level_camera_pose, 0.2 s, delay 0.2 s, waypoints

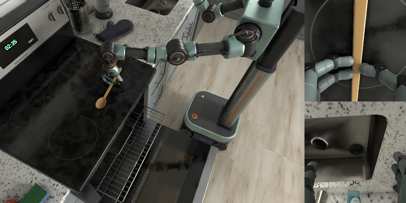R 140 843 1454, -40 90 19, -43 0 -90, 126, tips 0 -75 146, 12 74 147, -12 74 147. L -174 919 726, -3 100 -1, 95 3 -31, 8, tips 0 15 129, 12 -10 130, -12 -10 130. Camera 1834, 4 83 55, 100 -5 0
R535711613460590519457500410126t500500500i500500500m500500500 L456730431497600499595503469008t500500500i500500500m500500500

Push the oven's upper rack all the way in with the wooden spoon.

R535711613461590519457501410126 L460721420497600499595502469000t500484490i500513493m500513493
